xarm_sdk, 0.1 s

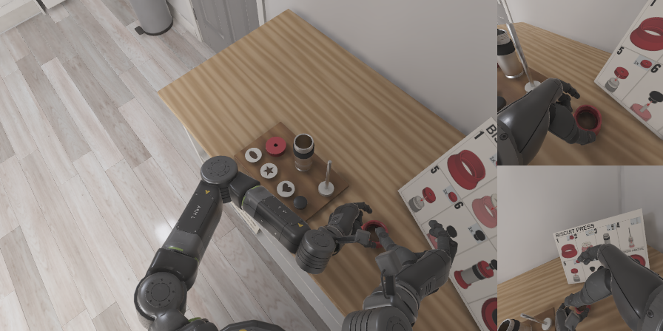R 500 57 1161, 41 71 -58, 87 -50 0, 76, tips 15 3 126, 24 93 126, 6 95 126, -10 41 65, -21 40 58. L 543 144 910, 55 -39 -74, -58 -81 0, 51, tips 15 -1 125, 15 -91 126, 6 -44 68, -10 -41 60, -22 -40 55. Base. Camera 224 -10 1804, 16 47 -87, 84 -52 -13
right.set_servo_cartesian([499.8, 57.1, 1160.8, -180.0, -54.8, 60.2])
right.set_gripper_position(676)
right.move_thumb(15.2, 2.7, 126.2)
right.move_index(23.6, 92.9, 126.2)
right.move_middle(5.9, 95.1, 125.6)
right.move_ring(-10.0, 40.6, 64.7)
right.move_little(-21.5, 39.7, 58.2)
left.set_servo_cartesian([542.8, 144.5, 910.2, 179.7, -42.3, -35.4])
left.set_gripper_position(456)
left.move_thumb(15.4, -1.4, 124.5)
left.move_index(14.8, -91.2, 125.7)
left.move_middle(6.2, -44.5, 68.0)
left.move_ring(-9.9, -41.3, 59.8)
left.move_little(-21.7, -40.3, 54.8)
base.move(0.0, 0.0, 0.0)

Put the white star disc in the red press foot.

right.set_servo_cartesian([500.0, 63.1, 1156.7, -179.9, -54.8, 61.4])
right.set_gripper_position(711)
right.move_thumb(15.2, -1.3, 125.1)
right.move_index(23.6, 95.7, 126.2)
right.move_middle(6.0, 96.1, 125.1)
right.move_ring(-10.1, 40.8, 65.4)
right.move_little(-20.3, 39.0, 59.5)
left.set_servo_cartesian([509.9, 188.1, 922.6, 180.1, -42.8, -47.0])
left.move_thumb(15.4, -1.9, 124.5)
left.move_index(14.8, -91.8, 125.6)
left.move_middle(6.2, -43.9, 73.5)
left.move_ring(-9.9, -38.9, 63.1)
left.move_little(-21.0, -38.9, 57.8)
